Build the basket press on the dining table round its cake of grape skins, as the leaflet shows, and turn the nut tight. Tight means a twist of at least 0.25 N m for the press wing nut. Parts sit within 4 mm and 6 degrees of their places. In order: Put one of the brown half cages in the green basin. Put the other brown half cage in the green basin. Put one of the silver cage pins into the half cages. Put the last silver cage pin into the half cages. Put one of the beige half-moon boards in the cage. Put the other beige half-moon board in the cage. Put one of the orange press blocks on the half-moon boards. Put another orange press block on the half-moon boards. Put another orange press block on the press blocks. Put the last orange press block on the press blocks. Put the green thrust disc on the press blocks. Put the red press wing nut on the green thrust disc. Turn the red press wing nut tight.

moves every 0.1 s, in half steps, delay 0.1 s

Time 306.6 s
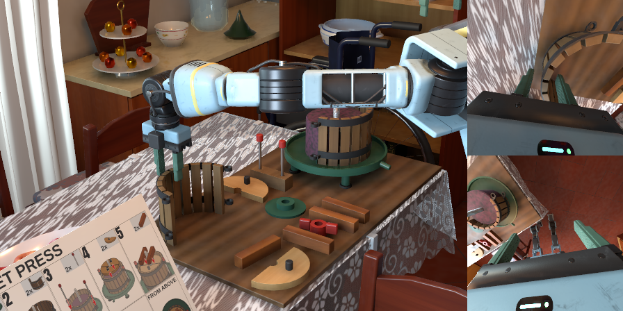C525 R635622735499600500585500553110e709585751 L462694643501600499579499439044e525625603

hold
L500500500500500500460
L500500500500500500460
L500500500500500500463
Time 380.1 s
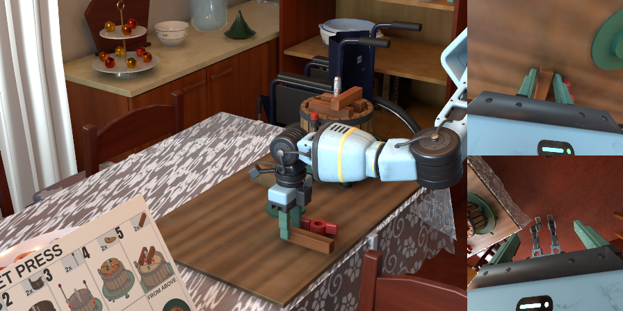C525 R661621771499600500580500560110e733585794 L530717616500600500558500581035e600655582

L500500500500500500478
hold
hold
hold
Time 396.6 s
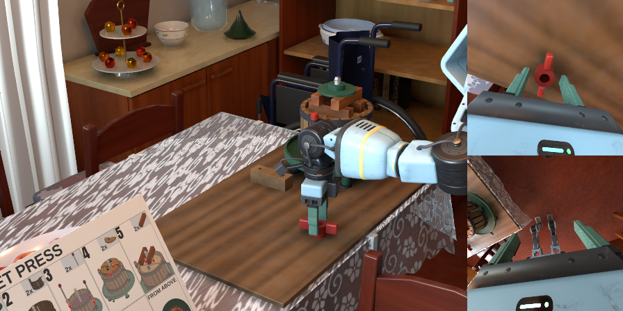C525 R661622771499600500580500560110e733585794 L547716621501600500538500593060e609656577

L500508500
hold
L500500500500500500467
L500500500
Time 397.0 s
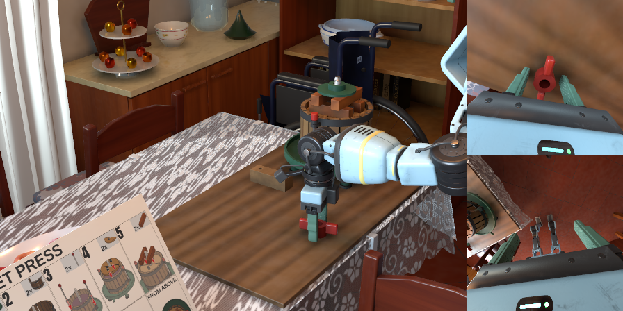C525 R661621771499600500580500560110e733585794 L546719621501600500538500593060e609656577

hold
hold
hold
hold
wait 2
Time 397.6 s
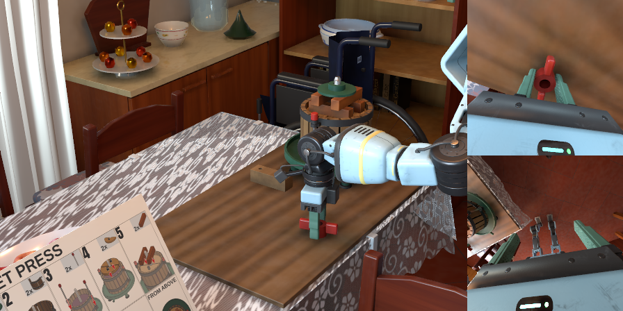C525 R661621771499600500580500560110e733585794 L546719621501600500538500593038e609656577

L502500502
hold
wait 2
L502476504
L502450514
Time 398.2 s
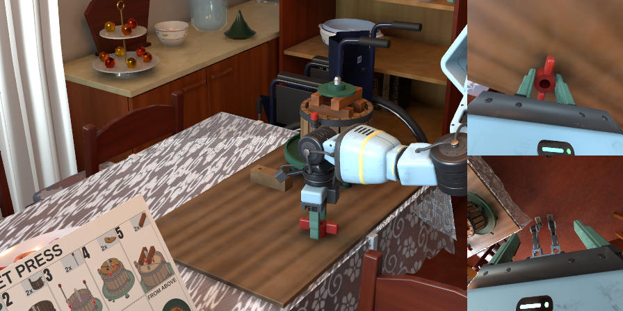C525 R661621771499600500580500560110e733585794 L547719621501600500538500593038e609656577

L509426543e482478502
L514414574e462476512
L517408595e447476522
L521408601e438474531
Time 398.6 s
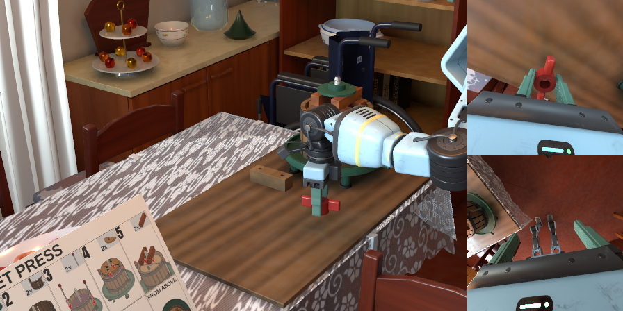C525 R661621771499600500580500560110e733585794 L549706630501600500538500593038e605653578

L521408601e431462536
L521408601
L520410603
L520410603
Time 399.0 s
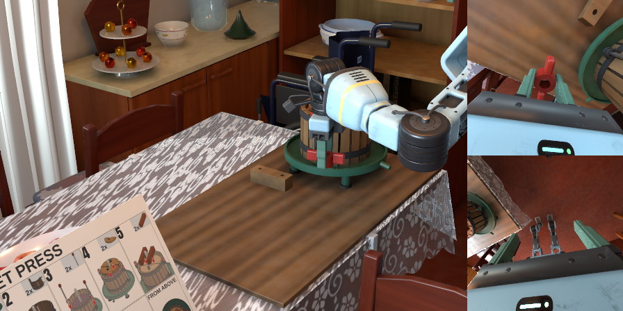C525 R661622771499600500580500560110e733585794 L553686651501600500538500593038e591645586

L521408601500502500500
L521408601
L520410605
L520416605
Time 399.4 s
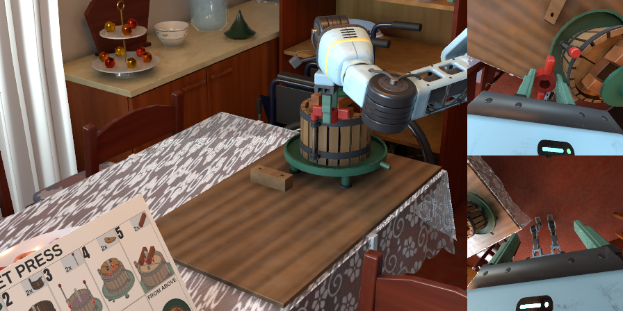C525 R661621771499600500580500560110e733585794 L558667673501600499539500592038e576629600

L522424609
L522436607502500500500e473426596
L520460593e482446583
L516484572
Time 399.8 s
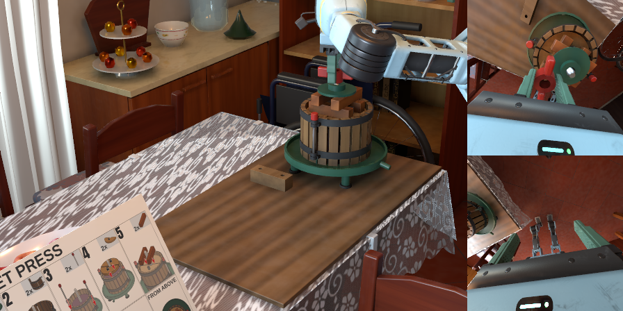C525 R661621771499600500580500560110e733585794 L563651696501600499539500592038e568610620

L509500545
L503510523502502500500
L499512506
L498508500
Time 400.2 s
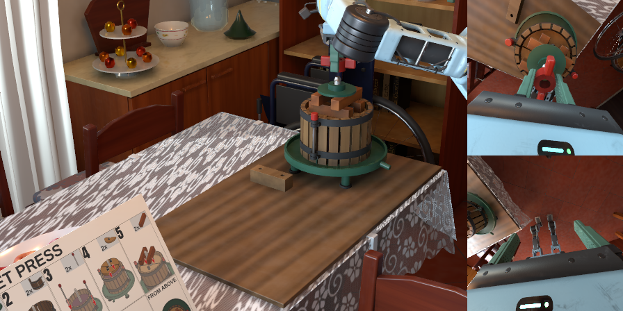C525 R661622772499600500580500560110e733585794 L566651707501600500539500592038e567605630

hold
hold
hold
L502506500498500500500
L502514502
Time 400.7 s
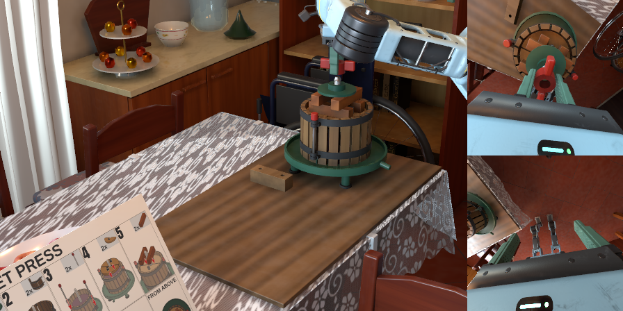C525 R661621771499600500580500560110e733585794 L566652707501600500539499592038e567606630

L502518502
L500514500
L500508500
L500506500500504500500
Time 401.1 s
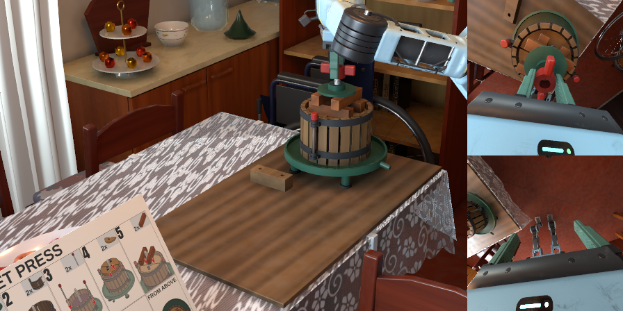C525 R661622771499600500580500560110e733585794 L566655707501600499539500592038e567606631

L500504500500526500500
L500504500500554500500
L500504500500578500500
L500504498500594500500e496514500
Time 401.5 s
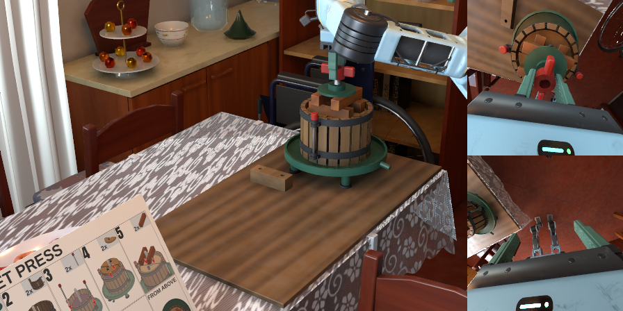C525 R661622771499600500580500560110e733585794 L566656708501600499557500582038e567606631

L500504498502600500500
L500504498502600498500
L498504498500600498500
L498504498500602498500
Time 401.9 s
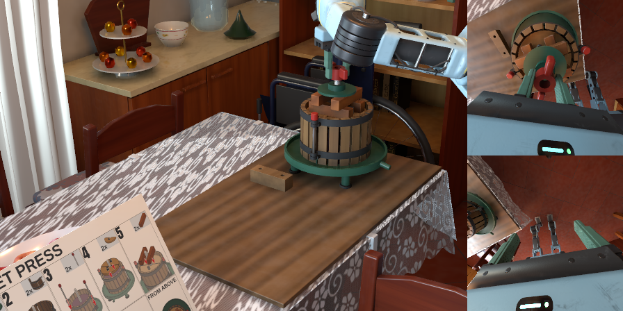C525 R661622772499600500580500560110e733585794 L566656708501600499597499526038e566608631

L498504498500602498500
L496504498500600498500e496516498
L496504498500602498500
L496504498500602498500
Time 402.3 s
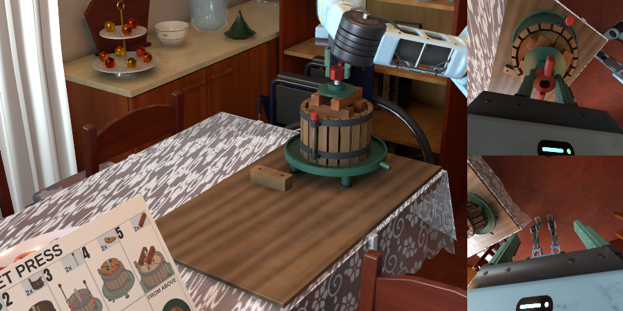C525 R661622771499600500580500560110e733585794 L567656708501600499589499454038e566609631

L496504498500602498500
L494504497500602498500
L494504497500600498500
L494504497500600498500e498510500
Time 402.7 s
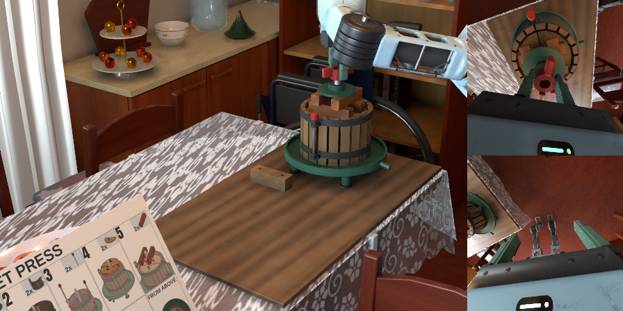C525 R661621771499600500580500560110e733585794 L567656707501600499533499406038e566610631

L494504499500602500500
L494502499500598500500
L494502499500568500500
L494502501500540500500
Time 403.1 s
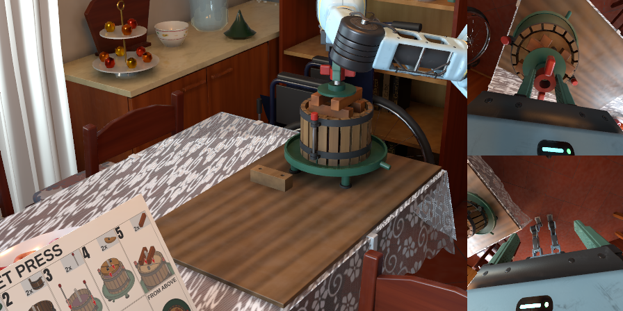C525 R661621771499600500580500560110e733585794 L567656707501600499461500408038e565611631

L494502501
L494502501500506500500
hold
hold
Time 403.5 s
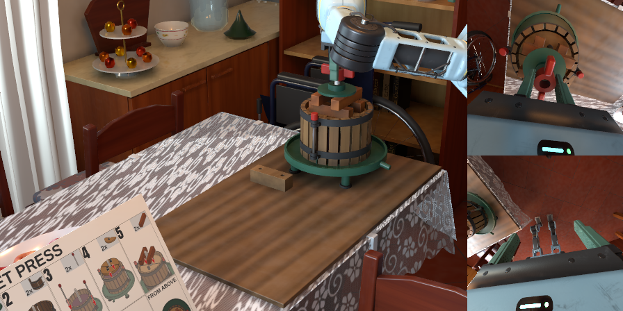C525 R661621771499600500580500560110e733585794 L567656707501600499445500416038e565611631

L494504501500500500540
L494504501500498500540
L496504502500498498540
L500500500500500500528
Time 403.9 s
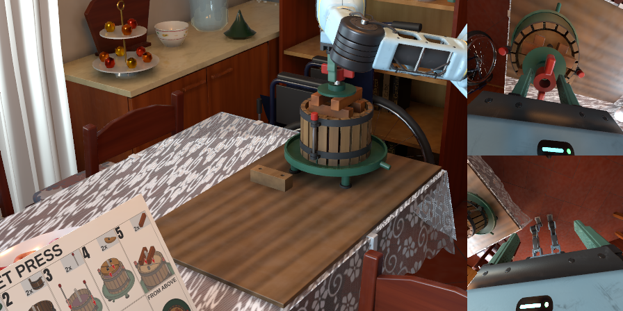C525 R661622771499600500580500560110e733585794 L566657707501600499446500416056e565611631

hold
hold
hold
hold
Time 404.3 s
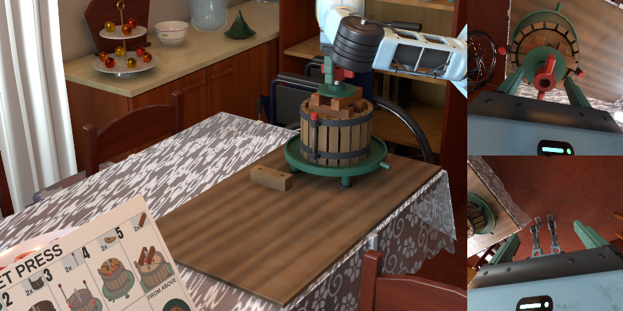C525 R661621771499600500580500560110e733585794 L566656707501600499446500416084e565611631

L502500496500498500500
L511492477502490500500
L520486452502478500500
L522490432502468500500
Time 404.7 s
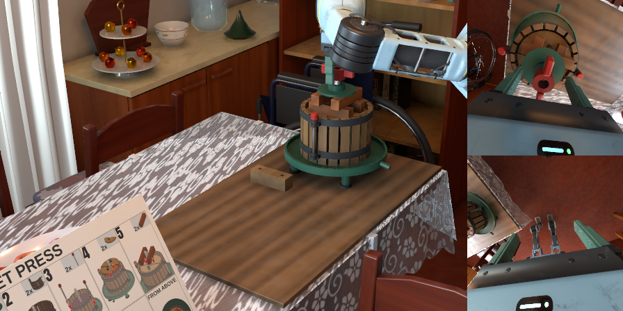C525 R661622772499600500580500560110e733585794 L567656705501600500448500415084e566611629

L515498425500462500500
L492500431498458500500
L468502446498456500500
L452502476500458500500
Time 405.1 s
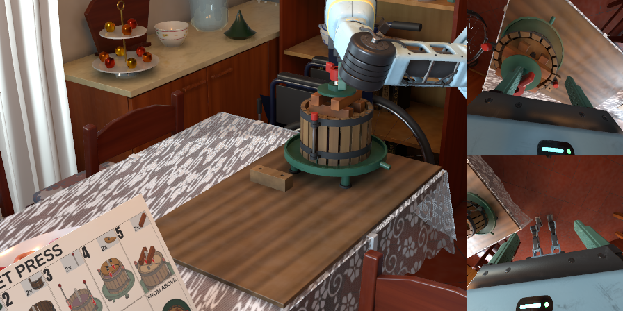C525 R661621771499600500580500560110e733585794 L569654691500600501473500404084e569617615

L447502506498458500500e492502513
L459502538498458500500
L481502562500458500500
L512500572500458500500
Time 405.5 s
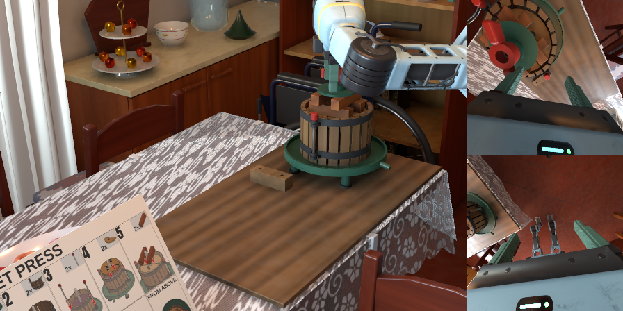C525 R661621771499600501580500560110e733585794 L559655691501600500504500400084e569617616

L540500569500458500500
L567500550500458502500
L583500528500456500500
L585502498502458500500
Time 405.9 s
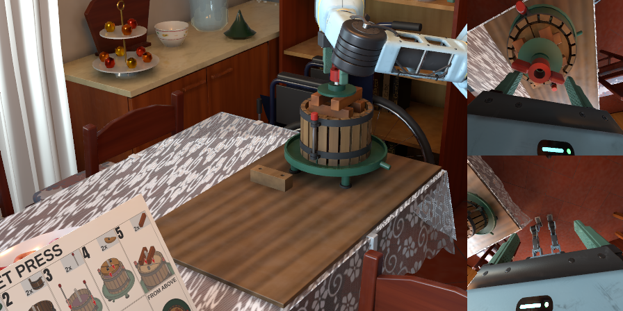C525 R661622771499600500580500560110e733585794 L567655704500600500535500406084e566611628

L572502470502458500500
L546502451500458498500
L519500442500458498500
L486502448500458498500
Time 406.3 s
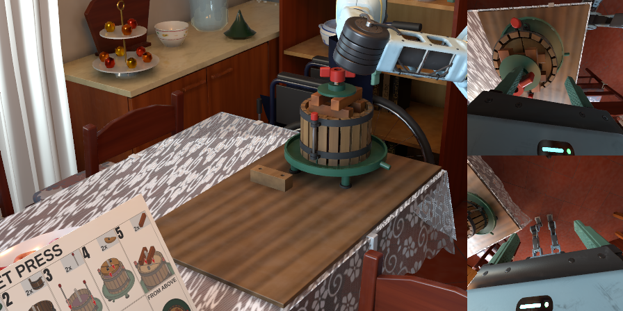C525 R661622772499600500580500560110e733585794 L581655700500600500563500422084e567611624

L460502465500458498500
L442502495498456500500e498514496
L439502527498456500500
L455502559500458500500
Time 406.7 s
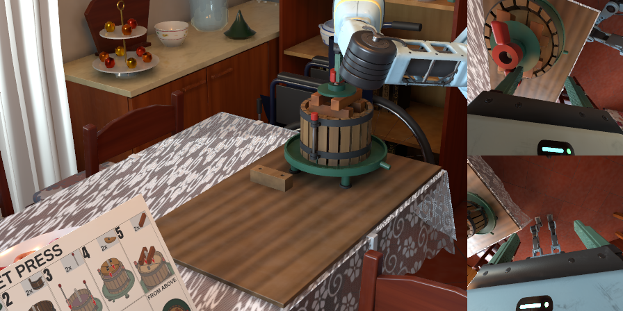C525 R661621771499600500580500560110e733585794 L575656693500600500584500446084e569615617

L473502579500458500500
L505500583500458500500
L533500578500458502500
L557500561502458502500
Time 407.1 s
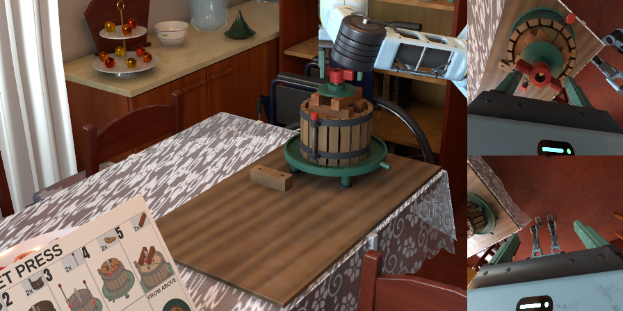C525 R661622771499600500580500560110e733585794 L569656707501600500597499475084e566609631

L568500536502460500500e500484538
L566500502502460498500
L553502474500458498500
L525502455500458500500
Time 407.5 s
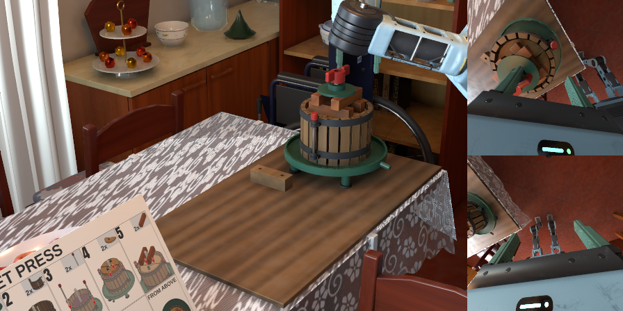C525 R661622772499600500580500560110e733586794 L582656715500600500600500506084e566605639

L496502447500458500500
L463502453500458500500
L439502473500458500500
L423502503500456498500
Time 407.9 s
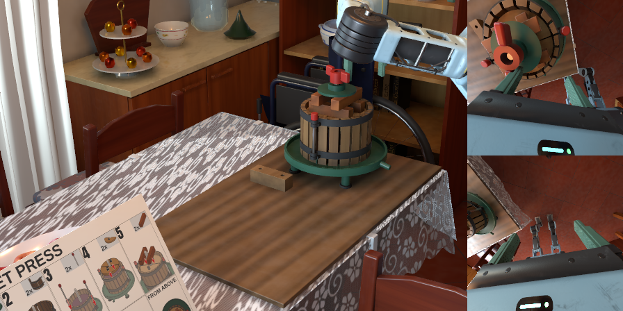C525 R661621771499600500580500560110e733585794 L582657706500600500593500536084e567607630

L422502531500456500500e493502525
L439502557500458500500
L459500576500458500500
L491500581500458502500
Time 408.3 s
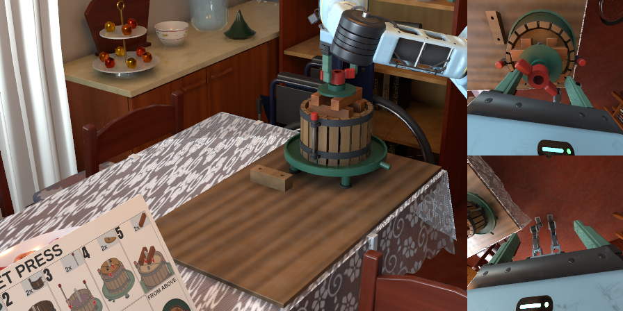C525 R661621771499600501580500560110e733585794 L568657711501600500577499564084e566607634

L520500575500460502500
L543500549500460500500
L554500520502458500500
L550502488502458500500e501496488
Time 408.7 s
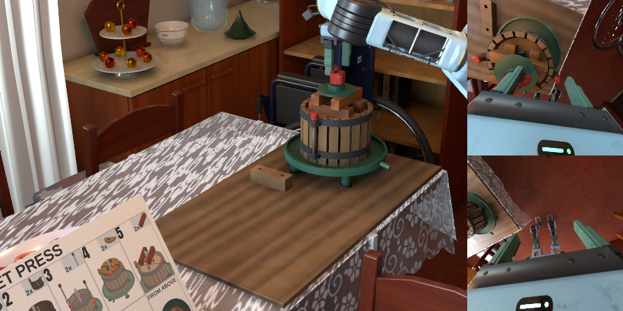C525 R661622772499600500580500560110e733585794 L570657726501600499553500585084e566601648

L537502460500458500500e498506462
L507502440500458500500
L477502433500458500500
L446502442500456498500
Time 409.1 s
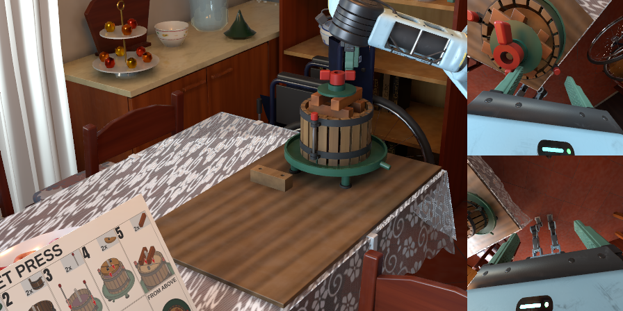C525 R661622772499600500580500560110e733585794 L577657719500600500525500597083e566602642

L428502460500458498500
L429502484498466500500
L444502500498474502500
L480502498500486502500
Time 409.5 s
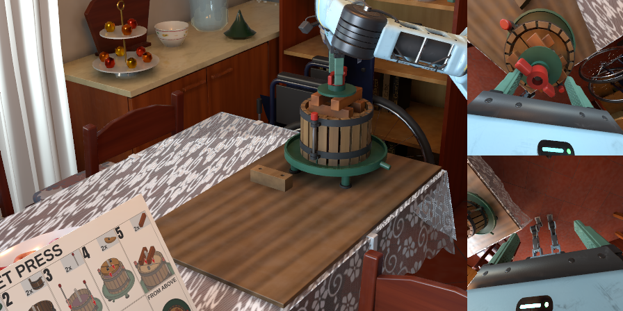C525 R661621771499600500580500560110e733585794 L564658711501600500495500600084e567605633

L514504487500496500476
L526504483500500500500
L519504488e499512488
L513502493
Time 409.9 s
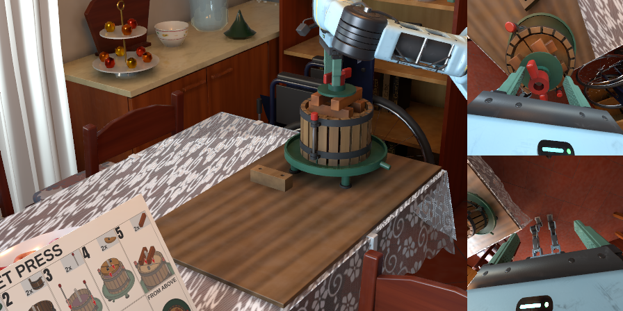C525 R661621771499600500580500560110e733585794 L564659709501600500488500599070e567605631

L508502497
hold
L502500498
hold
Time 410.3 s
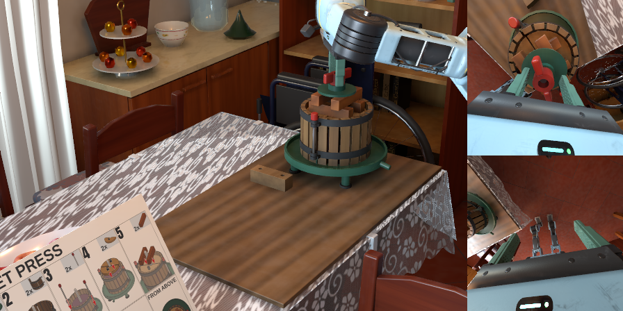C525 R661621771499600500580500560110e733585794 L566659708500600500488500599060e567607630

hold
L502500498500504500486
L502500496500508502466
hold
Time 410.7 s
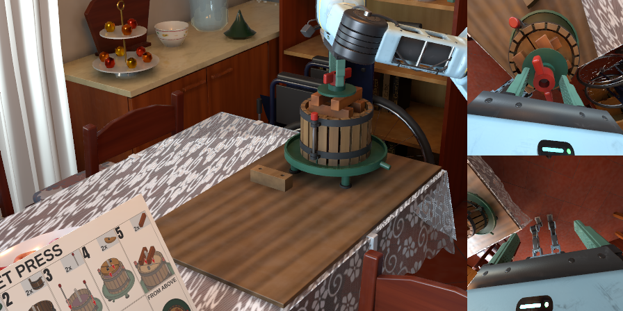C525 R661621771499600500580500560110e733585794 L566659707500600500489500599056e567607630

L500500498500502500500
hold
L502500498500504500500
L502500498500528500500
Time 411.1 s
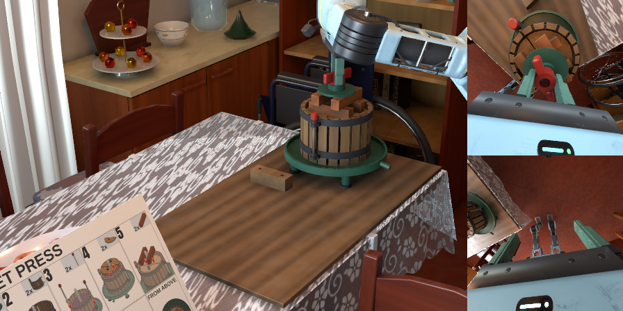C525 R661622772499600500580500560110e733585794 L566659707500600500492500600037e567607630

L502500498500554500500
L502500498500570500500
L500500498500576500500
L500500498500580500500
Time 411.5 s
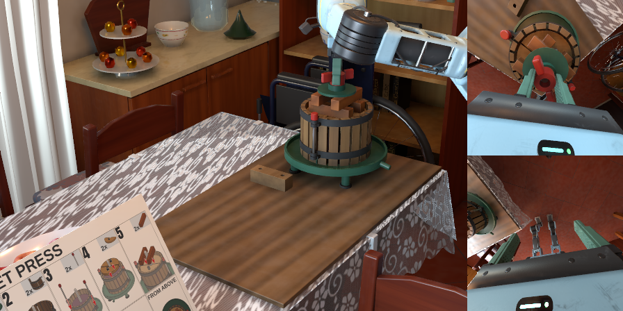C525 R661622772499600500580500560110e733585794 L566659707500600500525500597037e567607630

L500500496498582500500e496512500
L500500496498580502500
L500500496498578502500
L500500496498566502500
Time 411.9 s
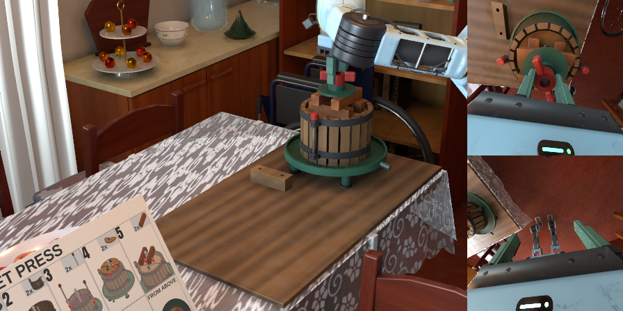C525 R661621772499600500580500560110e733585794 L566659708500600500575500566037e566608630

L500500496498554502500
L500500496498550502500
L498500496500548500500
L498500498500548502500
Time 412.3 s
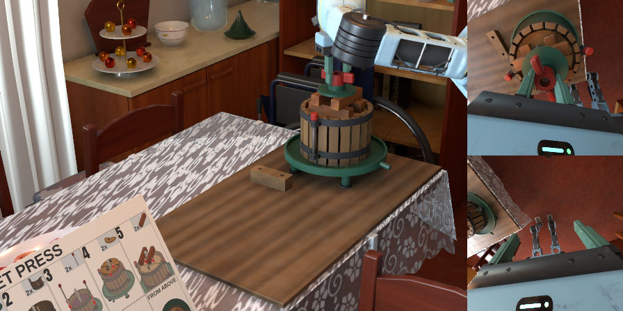C525 R661622771499600500580500560110e733585794 L567659707500600500595500530037e566608630

L498500500500544502500
L498500498500530500500
L498500498
hold
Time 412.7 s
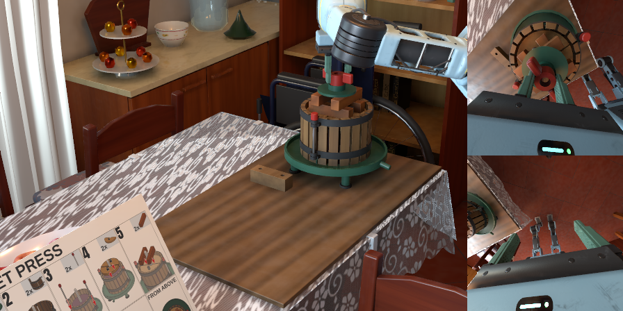C525 R661622772499600500580500560110e733585794 L567659707500600500600500504037e566608630

hold
L498500498500508500529
hold
hold
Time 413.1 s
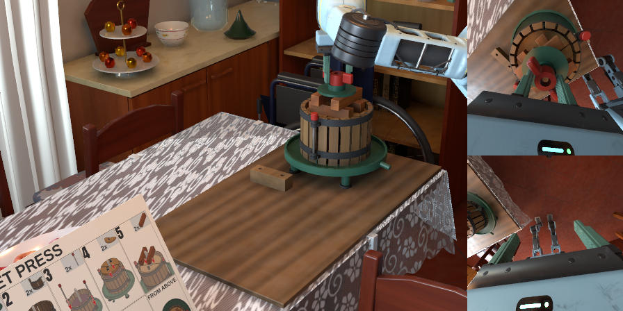C525 R661621771499600500580500560110e733585794 L566659707500600500600500502051e566608630

hold
hold
hold
L500488500
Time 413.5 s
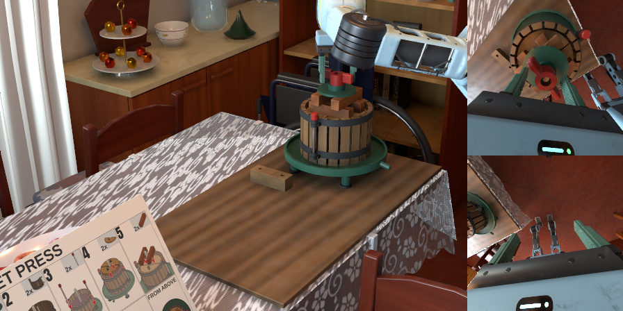C525 R661622771499600500580500560110e733585794 L566659707500600500600500500065e566609629

L500468500e502494504
L502450496e502492500
L508438487
L520444466
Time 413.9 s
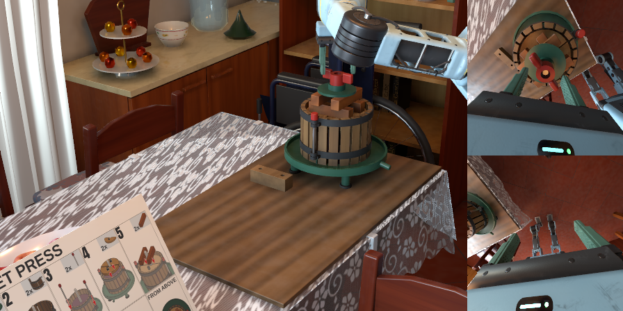C525 R661621771499600500580500560110e733585794 L567651706500600501600500500065e566608630

L535468440498500500500
L548484417
L556492402
L560496396
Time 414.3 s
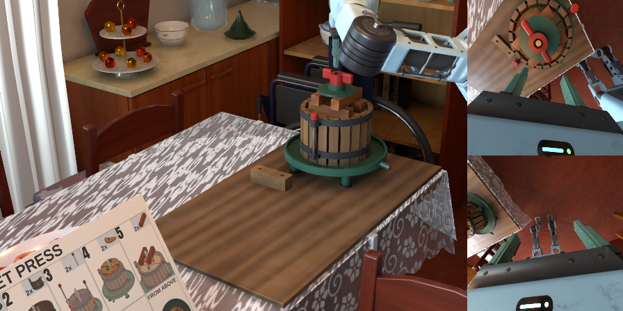C525 R661622771499600500580500560110e733585794 L574644692500600500600500500065e569609620

L558498402
L548498419
L533498441
L520500466
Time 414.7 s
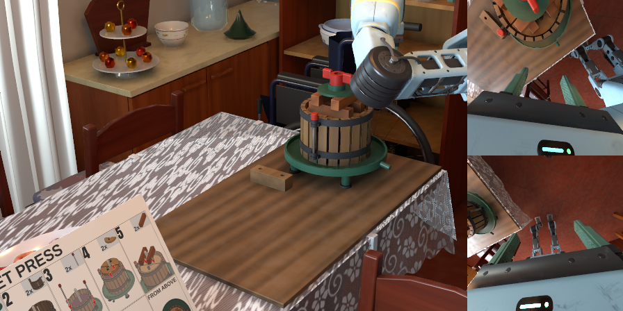C525 R661621771499600500580500560110e733585794 L585644673499600500600501500065e574620605

L510500485
hold
hold
hold
